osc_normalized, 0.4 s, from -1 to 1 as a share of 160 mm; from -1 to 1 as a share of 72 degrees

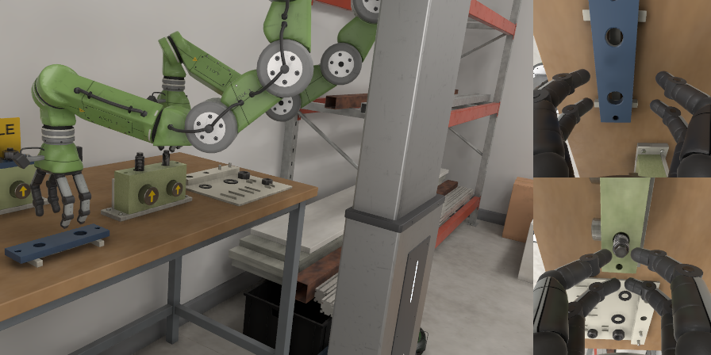R 514 35 155, 0 0 -100, 99 11 0, 19, tips 18 -18 145, 18 17 146, -18 10 143, -18 -10 143. L 437 414 68, 0 0 -100, 100 0 0, 70, tips 18 44 147, 18 -42 147, -18 -42 147, -18 43 147. Base. Camera -428 957 426, 54 -80 -25, -81 -58 9

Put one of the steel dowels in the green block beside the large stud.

[0.156, -0.443, 0.003, -0.002, 0.003, 0.258, 0.61, 0.002, -0.001, 0.007, 0.000, 0.010, 0.000, 0.000, 0.048, 0.019, 0.000, -0.045, 0.016, 0.000, 0.000, 0.000, 0.000, 0.000, 0.000, -0.11, 0.000, 0.000, 0.000, 0.000, 0.000, 0.000, 0.000, 0.000, 0.000, 0.000, 0.000, 0.000, 0.000, 0.000, 0.000]
